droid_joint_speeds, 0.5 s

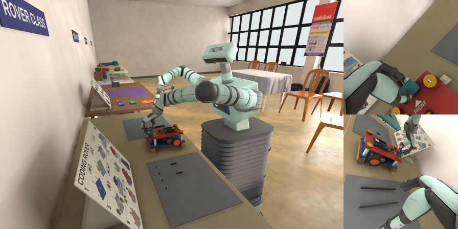R joints 74 105 -55 128 119 -52 11, 462 -270 154, 0 0 -100, 70 71 0, 81, tips 13 -11 103, 20 89 104, 5 90 106. L joints 119 40 -99 94 89 -73 108, 604 6 112, -2 -3 -100, -100 2 2, 18, tips 13 -23 105, 20 -54 105, 6 -54 105. Torso joints 138. Base. Camera 793 930 560, -31 -88 -35, -94 34 -1

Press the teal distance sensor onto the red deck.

[0.00, 0.00, 0.00, 0.00, 0.00, 0.00, 0.00, 0.00, 0.000, 0.000, 0.000, 0.000, 0.000, 0.000, 0.000, 0.000, 0.000, -0.01, -0.01, 0.00, -0.01, -0.02, 0.01, 0.00, 0.97, 0.004, -0.001, 0.000, 0.000, 0.000, 0.000, 0.000, 0.000, 0.000, 0.000, 0.000, 0.000, 0.000]
